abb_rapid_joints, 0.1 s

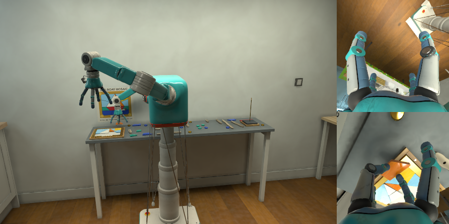R joints 41 77 -69 72 92 -61 -87, 413 -588 70, -1 -2 -100, 2 100 -2, 23, tips 0 -18 123, 76 0 122, 0 19 123, -75 0 122. L joints 92 92 -62 99 -68 110 -57, 391 428 484, 0 0 -100, 0 -100 0, 126, tips 0 73 123, 73 0 123, 0 -73 123, -73 0 123. Torso joints 551. Base. Camera 137 1608 738, -9 -96 -26, -100 10 -2
T_ROB_R: MoveAbsJ [41.4,76.9,-68.6,71.6,92.5,-60.8,-86.7], vmax, fine, tool0;
T_ROB_R: g_MoveTo 23.5;
T_ROB_R: Set_thumb [0.0,-17.8,122.9];
T_ROB_R: Set_index [75.9,0.0,121.8];
T_ROB_R: Set_middle [0.0,19.1,123.0];
T_ROB_R: Set_ring [-75.3,0.0,122.0];
T_ROB_L: MoveAbsJ [91.6,91.7,-62.3,99.4,-68.0,109.9,-56.8], vmax, fine, tool0;
T_ROB_L: g_MoveTo 126.1;
T_ROB_L: Set_thumb [0.0,72.7,123.1];
T_ROB_L: Set_index [72.8,0.0,123.1];
T_ROB_L: Set_middle [0.0,-72.8,123.1];
T_ROB_L: Set_ring [-72.8,0.0,123.1];
Set_torso [551.1];
Set_base [0.0,0.0,0.0];

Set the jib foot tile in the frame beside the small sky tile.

T_ROB_R: MoveAbsJ [41.3,77.2,-68.5,72.0,92.5,-60.6,-86.6], vmax, fine, tool0;
T_ROB_R: g_MoveTo 9.1;
T_ROB_R: Set_thumb [0.0,-7.1,117.7];
T_ROB_R: Set_index [76.4,0.0,121.4];
T_ROB_R: Set_middle [0.0,2.9,114.9];
T_ROB_R: Set_ring [-74.9,0.0,122.3];
T_ROB_L: MoveAbsJ [91.6,92.0,-62.2,99.7,-67.9,109.9,-56.7], vmax, fine, tool0;
Set_base [29.7,0.2,-0.2];
